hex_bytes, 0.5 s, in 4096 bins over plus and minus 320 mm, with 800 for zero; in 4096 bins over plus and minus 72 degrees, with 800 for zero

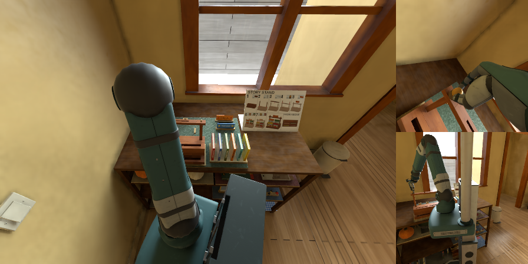R -252 545 627, -1 100 9, -37 -9 93, 6, tips 15 33 123, 15 62 125, 7 45 62. Base. Head -70 47. Camera 843, 0 73 68, 100 0 0

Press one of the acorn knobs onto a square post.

7FD7FE809800800800DC87E16EB8837CC91188A800800800800800800800800
